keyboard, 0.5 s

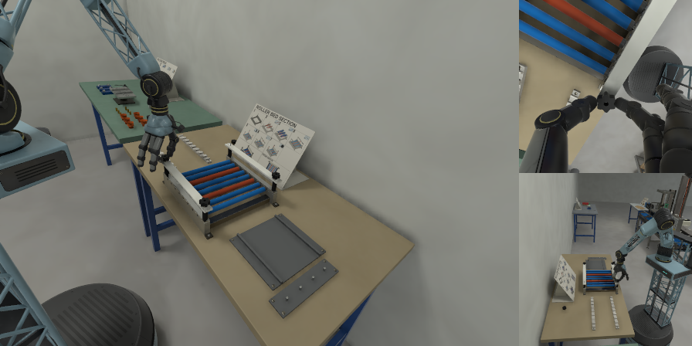R -332 518 893, 0 100 0, -43 0 -90, 29, tips 0 -27 176, 30 95 176, 0 26 178, -30 95 176. Base. Camera 1519, 6 53 84, 99 -10 0

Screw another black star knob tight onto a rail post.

> q30 z14 thumb 0 -7 0 index 0 25 -15 middle 0 9 0 ring 0 24 -14
